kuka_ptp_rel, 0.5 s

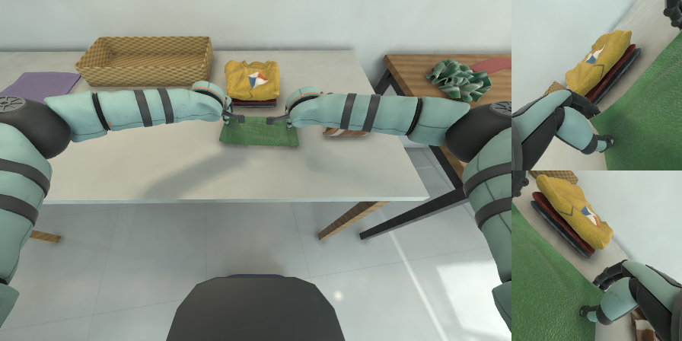R joints 90 46 -83 91 59 -77 107, 657 -109 22, 15 -1 -99, 99 -8 15, 30, tips 13 18 104, 18 61 105, 3 60 105. L joints 91 45 -84 86 59 -65 95, 672 91 23, 14 -1 -99, -99 8 -14, 30, tips 13 -18 104, 17 -60 105, 3 -61 105. Torso joints 153. Base. Head 0 45. Camera 201 0 467, 51 0 -86, 0 -100 0

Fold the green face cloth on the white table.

R: PTP_REL {A1 1.10, A2 0.41, A3 1.00, A4 -1.87, A5 1.87, A6 0.90, A7 -3.11}
R: GRIP(30.4)
R: SET_thumb({thumb_x 0.2, thumb_y 0.1, thumb_z 1.0})
L: PTP_REL {A1 1.23, A2 0.21, A3 0.81, A4 -1.36, A5 2.31, A6 0.12, A7 -2.51}
L: GRIP(30.0)
L: SET_thumb({thumb_x -0.7, thumb_y 0.1, thumb_z 1.0})
